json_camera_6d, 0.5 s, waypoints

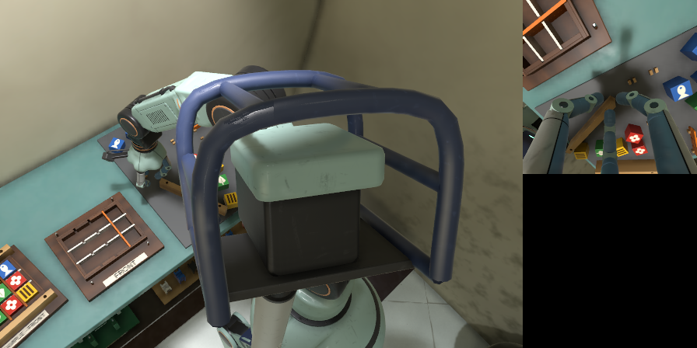R -295 5 1186, -13 52 85, 26 -80 53, 22, tips 0 -19 146, 17 10 146, -16 9 146. Base. Camera 1132, 12 -50 -85
{"arm": {"position": [-0.295, 0.005, 1.186], "rotation": [-0.956, -0.291, 0.034, 0.264, -0.805, 0.532], "gripper": 0.022, "thumb": [0.000, -0.019, 0.146], "index": [0.017, 0.010, 0.146], "middle": [-0.016, 0.009, 0.146]}, "base": [0.000, 0.000, 0.000]}

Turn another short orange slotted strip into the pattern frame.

{"arm": {"position": [-0.215, -0.117, 1.271], "rotation": [-0.940, 0.218, -0.263, -0.318, -0.837, 0.445], "gripper": 0.023, "thumb": [0.000, -0.019, 0.146], "index": [0.017, 0.010, 0.147], "middle": [-0.017, 0.009, 0.147]}, "base": [0.000, 0.000, 0.000]}
